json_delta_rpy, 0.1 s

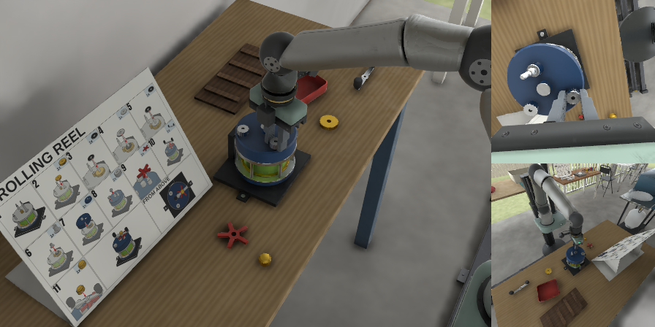R 591 -36 139, 0 0 -100, -97 24 0, 23. Camera 195 784 1056, 34 -59 -74, -87 -50 1

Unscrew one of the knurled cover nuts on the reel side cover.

{"arm": {"rotation": {"roll": 0.1, "pitch": -0.1, "yaw": 13.0}, "grip": 0.00}}
